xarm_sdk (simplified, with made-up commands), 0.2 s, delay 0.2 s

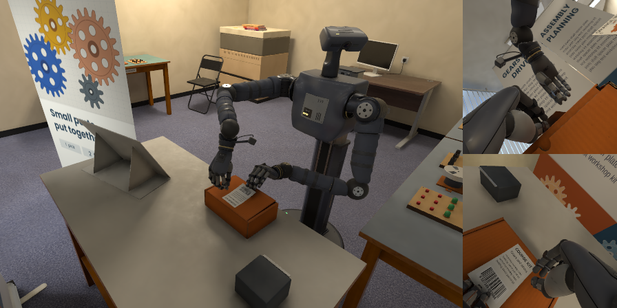R 628 -2 929, -16 2 -99, 91 38 -14, 5, tips 15 37 125, 21 57 125, 4 57 125, -13 58 122, -28 60 109. L 536 36 909, 90 15 -40, -42 10 -90, 0, tips 16 -39 124, 21 -53 126, 4 -49 124, -12 -46 120, -27 -50 109. Base. Camera 1182 673 1559, -57 -66 -49, -77 64 3
right.set_servo_cartesian([628.4, -1.6, 929.2, -171.7, -4.8, 112.1])
right.set_gripper_position(45)
right.move_thumb(15.3, 36.9, 124.7)
right.move_index(21.2, 56.7, 125.5)
right.move_middle(3.9, 57.2, 125.1)
right.move_ring(-12.7, 57.5, 121.9)
right.move_little(-27.6, 59.7, 109.0)
left.set_servo_cartesian([536.1, 36.2, 908.7, -113.8, 9.1, -84.3])
left.set_gripper_position(0)
left.move_thumb(15.8, -39.4, 124.1)
left.move_index(20.8, -52.6, 125.7)
left.move_middle(4.1, -48.9, 124.4)
left.move_ring(-12.3, -46.5, 120.5)
left.move_little(-27.2, -49.5, 109.4)
base.move(0.0, 0.0, 0.0)

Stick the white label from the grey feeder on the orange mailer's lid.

right.set_servo_cartesian([633.0, 45.0, 911.9, -171.8, -4.8, 112.1])
right.set_gripper_position(48)
right.move_thumb(15.3, 36.6, 124.7)
right.move_index(21.2, 56.5, 125.8)
right.move_middle(3.9, 57.3, 125.2)
right.move_little(-27.7, 59.7, 109.0)
left.set_servo_cartesian([536.2, 36.4, 908.5, -113.8, 9.1, -83.8])
left.set_gripper_position(166)
left.move_thumb(15.4, -26.6, 124.0)
left.move_index(20.9, -63.1, 125.7)
left.move_middle(4.0, -62.0, 125.3)
left.move_ring(-12.2, -62.5, 121.4)
left.move_little(-27.6, -66.3, 109.3)
base.move(-0.2, 0.0, 0.0)
